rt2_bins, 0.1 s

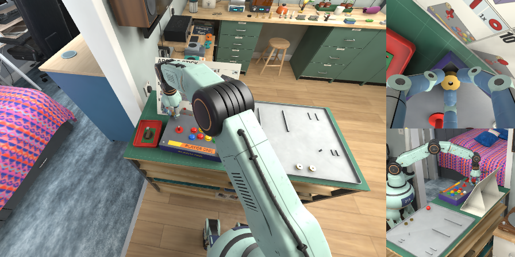R 526 387 75, -1 0 -100, 17 -99 -1, 20, tips 0 -18 145, 16 9 146, -16 9 145. Base. Camera 43 220 673, 56 7 -83, 13 -99 0

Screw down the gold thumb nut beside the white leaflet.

0 128 128 128 128 128 127 216 128 126 128 131 129 129 126 129 129 128 128 128
